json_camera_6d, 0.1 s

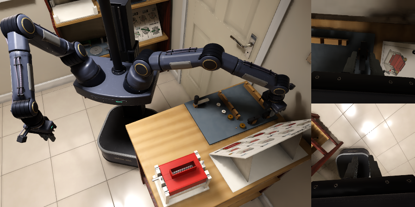R -479 157 985, 3 62 79, -99 -11 12, 24. L 578 41 1107, 22 54 81, 37 72 -58, 28. Base. Camera 969, -3 -62 -79
{"right": {"position": [-0.479, 0.157, 0.985], "rotation": [-0.159, 0.778, -0.607, -0.987, -0.109, 0.118], "gripper": 0.024}, "left": {"position": [0.578, 0.041, 1.107], "rotation": [0.904, -0.426, 0.037, 0.366, 0.725, -0.584], "gripper": 0.028}, "base": [0.000, 0.000, 0.000]}

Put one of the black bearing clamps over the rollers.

{"right": {"position": [-0.479, 0.157, 0.985], "rotation": [-0.159, 0.778, -0.608, -0.987, -0.109, 0.118], "gripper": 0.024}, "left": {"position": [0.578, 0.041, 1.108], "rotation": [0.904, -0.426, 0.037, 0.366, 0.725, -0.583], "gripper": 0.000}, "base": [0.000, 0.000, 0.000]}
